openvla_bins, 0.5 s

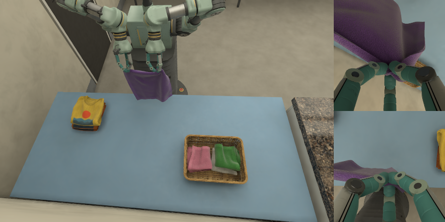R -211 -219 933, 7 83 55, -81 -28 52, 0, tips 0 -7 147, 5 1 147, -9 5 148. L -53 -215 917, 3 83 56, 54 -48 69, 4, tips 0 8 146, 5 -7 146, -12 -5 145. Base. Camera 1835, -7 -49 -87

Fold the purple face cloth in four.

129 99 177 138 123 131 94 128 128 128 128 128 128 128 128 128 127 98 177 138 156 147 69 128 128 128 128 128 128 128 128 128 128 128 128
